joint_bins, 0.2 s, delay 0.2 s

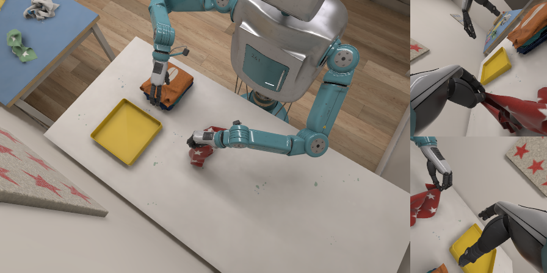R joints 49 69 -32 131 58 -67 35, 478 -266 250, 20 6 -98, 93 31 21, 96, tips 15 -12 123, 21 104 125, 4 107 125. L joints 61 20 -57 93 55 -52 -11, 555 -37 169, 28 -22 -93, -37 87 -32, 0, tips 16 -43 122, 21 -57 125, 5 -54 123. Torso joints 308. Base. Camera 777 235 1196, -25 -24 -94, -61 79 -5

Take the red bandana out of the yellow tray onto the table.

128 128 128 128 128 128 128 255 128 128 128 128 128 128 128 128 128 127 122 127 106 131 139 115 0 128 128 128 128 128 128 128 128 128 128 128 128 128
